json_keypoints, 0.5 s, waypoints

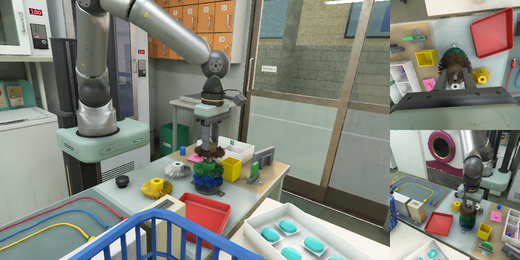R 540 68 151, 0 0 -100, 0 -100 0, 35. Camera 891 -463 399, -58 75 -31, 78 62 4
{"arm": {"points": [539.9, 68.6, 270.6, 539.9, 96.0, 150.6, 540.0, 41.0, 150.6]}}

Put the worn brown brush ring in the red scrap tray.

{"arm": {"points": [555.4, 39.4, 348.6, 556.2, 49.2, 228.6, 555.1, 29.2, 228.6]}}
